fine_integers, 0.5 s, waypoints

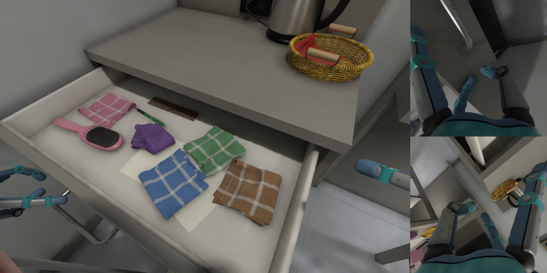R 345 -130 238, 77 18 -61, 59 15 79, 16, tips 0 -15 123, 96 0 109, 0 15 123, -96 0 108. L 126 419 54, 75 -1 -66, -64 -26 -72, 14, tips 0 14 123, 96 0 109, 0 -13 123, -96 0 109. Base. Head 31 49. Camera 143 41 408, 56 34 -75, 52 -85 0
34484,-13000,23772,14900,18983,9297,1645,0,-1492,12327,9551,0,10925,0,1493,12334,-9645,0,10832,12614,41915,5378,-19740,15137,-8915,1401,0,1393,12340,9598,0,10851,0,-1348,12321,-9597,0,10852,0,0,0,5480,8490

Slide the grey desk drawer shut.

34486,-13003,23773,14903,18986,9295,1638,0,-1526,12306,9668,0,10856,0,1491,12262,-9662,0,10867,13696,41948,5378,-19653,15073,-9039,1369,0,1365,12364,9606,0,10842,0,-1341,12363,-9605,0,10844,12,1,1,5460,8463
